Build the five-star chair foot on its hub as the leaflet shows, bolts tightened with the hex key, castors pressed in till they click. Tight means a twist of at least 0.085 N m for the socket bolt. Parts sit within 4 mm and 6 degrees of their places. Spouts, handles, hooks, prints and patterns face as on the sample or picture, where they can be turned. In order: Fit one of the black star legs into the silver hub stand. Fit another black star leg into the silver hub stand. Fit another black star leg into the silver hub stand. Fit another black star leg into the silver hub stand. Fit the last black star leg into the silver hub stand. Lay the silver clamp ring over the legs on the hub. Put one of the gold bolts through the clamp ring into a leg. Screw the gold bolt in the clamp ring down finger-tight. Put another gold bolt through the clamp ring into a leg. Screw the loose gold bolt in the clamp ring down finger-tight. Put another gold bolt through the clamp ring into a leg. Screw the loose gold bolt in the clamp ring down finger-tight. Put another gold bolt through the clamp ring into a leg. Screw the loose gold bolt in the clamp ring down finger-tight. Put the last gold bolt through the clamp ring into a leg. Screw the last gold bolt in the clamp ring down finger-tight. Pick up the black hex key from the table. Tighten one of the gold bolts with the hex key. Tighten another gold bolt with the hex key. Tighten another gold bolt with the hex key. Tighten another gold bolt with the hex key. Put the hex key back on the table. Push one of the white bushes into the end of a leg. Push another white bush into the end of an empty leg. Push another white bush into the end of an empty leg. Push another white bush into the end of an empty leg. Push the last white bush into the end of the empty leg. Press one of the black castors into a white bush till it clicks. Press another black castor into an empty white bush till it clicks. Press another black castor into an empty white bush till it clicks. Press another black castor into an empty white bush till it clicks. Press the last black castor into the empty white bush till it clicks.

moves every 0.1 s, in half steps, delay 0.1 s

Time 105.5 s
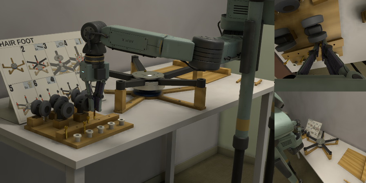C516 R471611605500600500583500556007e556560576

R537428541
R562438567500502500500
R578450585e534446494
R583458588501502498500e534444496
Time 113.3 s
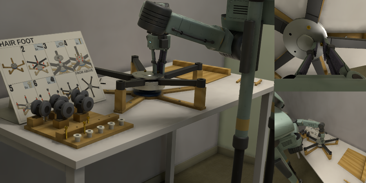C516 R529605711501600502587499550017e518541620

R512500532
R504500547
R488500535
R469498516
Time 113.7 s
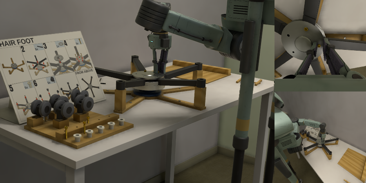C516 R529605714499600499586501551017e517539625

R465498496
R482500476
R500500471
R507502469
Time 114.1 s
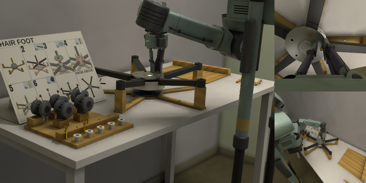C516 R527604714501600501586499550017e517540623

R509502468
R506500463
R508500470
R513500500
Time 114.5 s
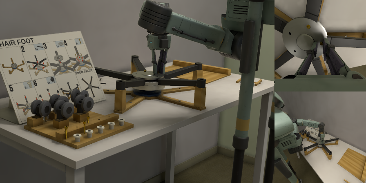C516 R529605710501600502587498550017e519541620

R510500534
R504500547
R488500535
R469498516
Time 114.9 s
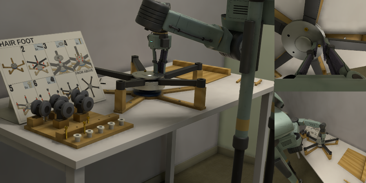C516 R528605715499600499586501551016e516539626

R467498495e500516485
R482500476
R500500471
R509500468
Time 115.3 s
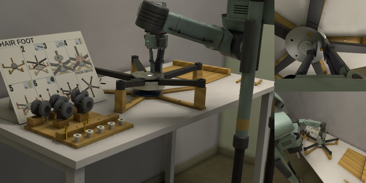C516 R526605715501600501587499550017e516541625

R509500466
R505500461
R510500470
R517500495
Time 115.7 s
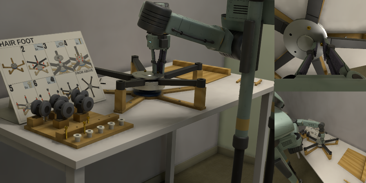C516 R529605711501600502587498550017e518541620

R512500532
R504500547
R488502535
R467504516
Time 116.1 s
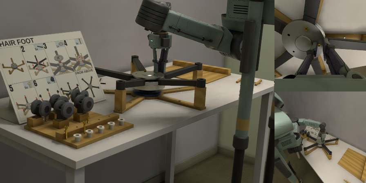C516 R529604714499600499586501551016e517539625

R465502496
R483502478
R500500471
R509502468
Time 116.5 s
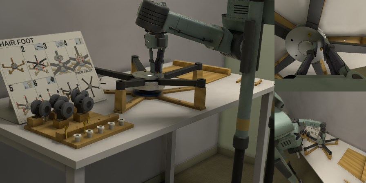C516 R526604715501600501587499550017e516541625

R509502468
R504502463
R510502470
R514504498
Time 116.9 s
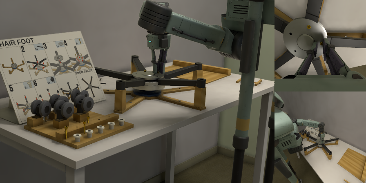C516 R529604710501600502587498550017e519541620

R512502532
R504502549
R492500536
R483502520
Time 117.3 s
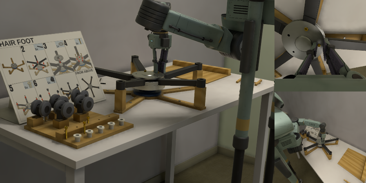C516 R529604714499600499586501551017e517539625

R483502505
hold
hold
hold
